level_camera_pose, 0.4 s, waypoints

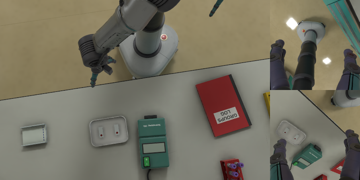R -100 711 217, 0 100 0, 59 0 81, 83, tips 0 -50 96, 8 49 97, -8 49 97. L 277 719 457, 0 100 0, -59 0 -81, 83, tips 0 50 96, 8 -49 97, -8 -49 97. Camera 938, 0 98 22, 100 0 0
R475678304500600500559500581083t500500500i500500500m500500500 L569680364500600500441500419083t500500500i500500500m500500500

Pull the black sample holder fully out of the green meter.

R475688304 L569690364
